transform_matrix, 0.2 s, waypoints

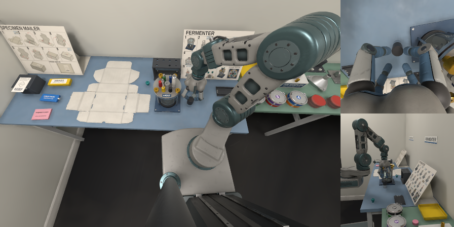R 385 6 129, 0 0 -100, 87 49 -1, 50, tips 0 -35 158, 34 0 158, 0 34 158, -35 0 157. Base. Camera -1 159 754, 40 -2 -92, -6 -100 0
matrix: -0.489 0.872 -0.004 0.385 0.872 0.489 -0.004 0.006 -0.002 -0.005 -1.000 0.129; gripper: 0.050; thumb: 0.000 -0.035 0.158; index: 0.034 0.000 0.158; middle: 0.000 0.034 0.158; ring: -0.035 0.000 0.157
base: 0.000 0.000 0.000

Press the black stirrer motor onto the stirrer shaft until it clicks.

matrix: -0.489 0.872 -0.004 0.384 0.872 0.489 -0.004 0.007 -0.001 -0.005 -1.000 0.108; thumb: 0.000 -0.034 0.158; ring: -0.034 0.000 0.158
